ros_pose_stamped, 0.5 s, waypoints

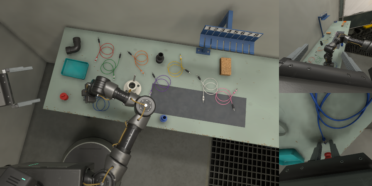R 503 -87 18, -5 50 -87, -99 -10 0, 26. L 445 -19 504, 31 -88 -36, -91 -17 -37, 110. Base. Camera 242 -413 1251, 23 0 -97, 1 -100 0
right_pose: {position: {x: 0.5030, y: -0.0873, z: 0.0177}, orientation: {x: -0.717, y: 0.647, z: 0.193, w: 0.173}}
right_gripper: {position: 0.0260}
left_pose: {position: {x: 0.4447, y: -0.0188, z: 0.5036}, orientation: {x: 0.562, y: -0.603, z: 0.518, w: 0.229}}
left_gripper: {position: 0.1100}
base: {forward: 0.0000, left: 0.0000, turn_left: 0.000}

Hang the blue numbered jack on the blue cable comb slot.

right_pose: {position: {x: 0.5032, y: -0.0870, z: 0.0161}, orientation: {x: -0.717, y: 0.647, z: 0.193, w: 0.174}}
right_gripper: {position: 0.0000}
left_pose: {position: {x: 0.4445, y: -0.0189, z: 0.5037}, orientation: {x: 0.562, y: -0.603, z: 0.518, w: 0.229}}
base: {forward: 0.0002, left: 0.0000, turn_left: 0.000}
